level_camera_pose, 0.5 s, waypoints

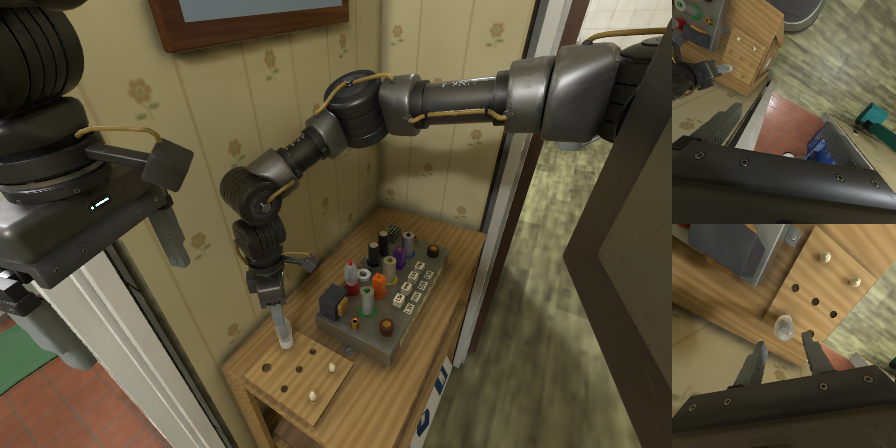R -156 541 457, 0 100 0, 20 0 -98, 49. L -201 218 205, 0 100 0, -28 0 -96, 110. Base. Camera 671, -3 58 82, 100 6 0
R461635364500600500520500402049 L450554301500600500472500404110 B500500500

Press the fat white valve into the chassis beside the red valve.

R461649364500600500521500402049
